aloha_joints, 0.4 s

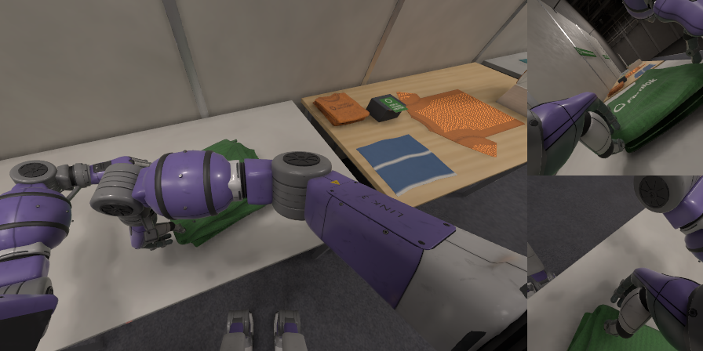R joints 81 -20 -91 78 63 -81 -21, 278 238 894, 26 -36 -90, -39 81 -43, 32, tips 15 23 124, 21 70 125, 4 70 125, -12 71 121. L joints 29 39 18 72 95 -85 -83, 454 372 894, 25 -35 -90, -47 77 -44, 18, tips 15 -32 124, 21 -65 125, 4 -65 125, -12 -61 122. Torso joints 483. Base. Head 0 54. Camera 132 0 1364, 59 0 -81, 0 -100 0
[0.497, 0.675, 0.307, 1.263, 1.655, -1.479, -1.451, 0.19, 0.015, -0.032, 0.124, 0.021, -0.065, 0.125, 0.004, -0.065, 0.125, -0.012, -0.061, 0.122, 1.411, -0.345, -1.597, 1.362, 1.091, -1.405, -0.359, 0.33, 0.015, 0.023, 0.124, 0.021, 0.070, 0.125, 0.004, 0.070, 0.125, -0.012, 0.071, 0.121, 0.483, 0.000, 0.000, 0.000, 0.001, 0.943]

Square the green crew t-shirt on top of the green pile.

[0.482, 0.773, 0.309, 1.392, 1.608, -1.498, -1.259, 0.25, 0.015, -0.027, 0.124, 0.021, -0.065, 0.125, 0.004, -0.067, 0.125, -0.012, -0.067, 0.122, 1.449, -0.300, -1.513, 1.449, 1.166, -1.403, -0.353, 0.33, 0.015, 0.023, 0.124, 0.021, 0.070, 0.125, 0.004, 0.071, 0.125, -0.012, 0.071, 0.122, 0.482, 0.000, 0.000, 0.000, 0.001, 0.942]
